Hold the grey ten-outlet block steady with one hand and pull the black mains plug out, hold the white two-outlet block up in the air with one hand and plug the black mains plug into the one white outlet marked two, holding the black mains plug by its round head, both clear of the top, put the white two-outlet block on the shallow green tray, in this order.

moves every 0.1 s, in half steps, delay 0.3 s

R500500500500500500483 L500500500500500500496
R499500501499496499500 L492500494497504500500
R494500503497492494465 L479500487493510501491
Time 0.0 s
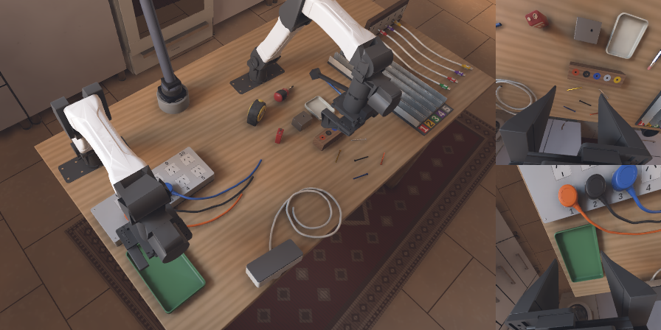C557 R454713339501600500581499559075 L572714428500600499579501561075

R487500507494484489500 L453500473487520501500
R482500510490476484460 L425500456480530503500
R476504513489468480460 L394504439473542504500
R472506514484458476460 L368506425466552506492
R466508517480448472472 L353506415459558507500
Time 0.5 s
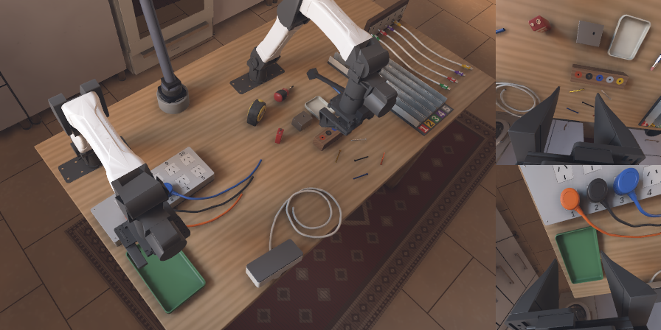C557 R452714341502600500579498561069 L568714427499600497582502557062

R462510518477438466482 L346506408456562507500
R459512521474432463500 L343506403455562509500
R459512521472426460500 L343506400455562509495
R458510523470422459500 L340506397455562509500
R460510523470420459500 L337508397455562509500
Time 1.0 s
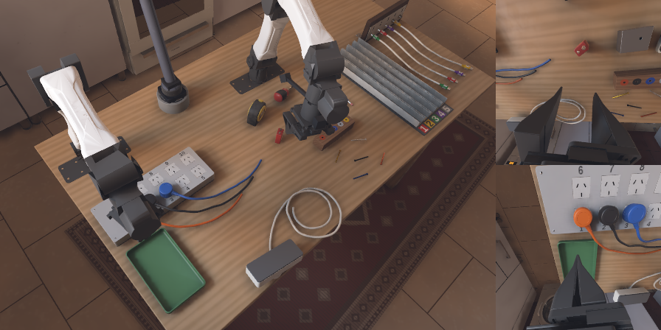C557 R443715347515599495563494577000 L543715416492598483596512526054

R459508527470420459500 L336508396455562509500
R458510534472418460500 L334508397458562509500
R460508537473420462500 L336504399458564509500
R466506537474424463500 L336500399455564509500
R473504535477430466500 L334498403455564509500
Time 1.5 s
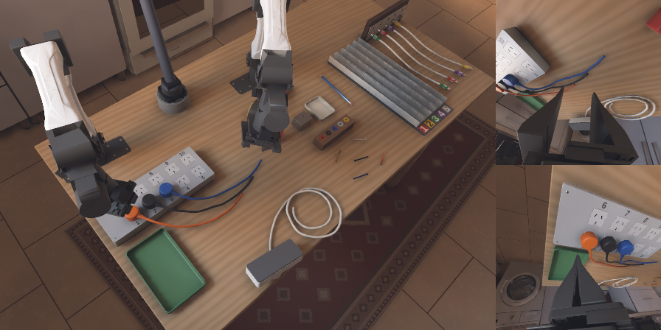C557 R431717353537592492529496596000 L512718401478592467597518484049

R480502534482438470500 L333500407456566510500
R487500530486448475500 L330498407456566510500
R493500527489458477500 L329498408456566510500
R499500521493468482500 L336498416458564509500
L350500427462560507500
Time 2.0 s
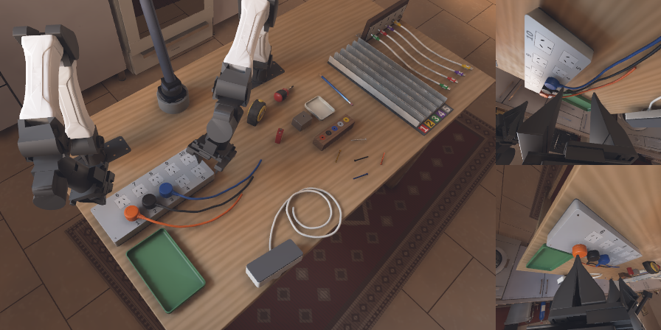C557 R421719359555583498493507600000 L479719383458581459581513443049

L380500442469550506500
L412502461479540504500
L446502477486528503500
L470504490
L484506499
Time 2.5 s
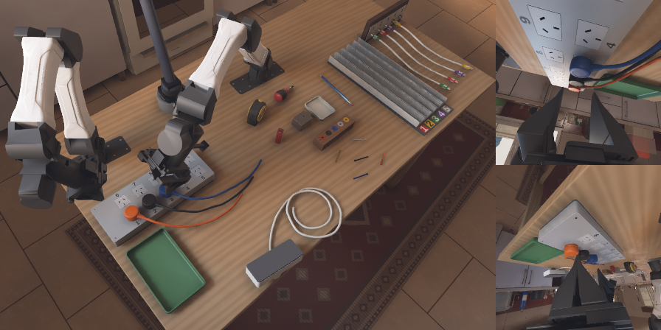C557 R420719361561579503481511598000 L453720370442571460558501418049

hold
hold
hold
R506512500501500501500 L494506497499504499500
R510524496503500503500 L490510493497506497500
